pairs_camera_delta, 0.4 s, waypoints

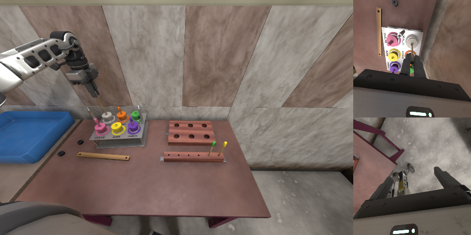R 449 194 216, 0 73 68, 81 40 -43, 110. L -382 -112 553, 1 73 69, 6 -69 73, 10. Base. Camera 1342, 0 -73 -68

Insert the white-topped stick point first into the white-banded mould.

R: position x=+0 y=+0 z=+0 rotation rx=+0.1 ry=+0.1 rz=-0.1 | L: position x=+0 y=+46 z=+44 rotation rx=-0.3 ry=+0.0 rz=-0.4 grip=-10 | base forward=+0 left=+0 turn_left=+0.0
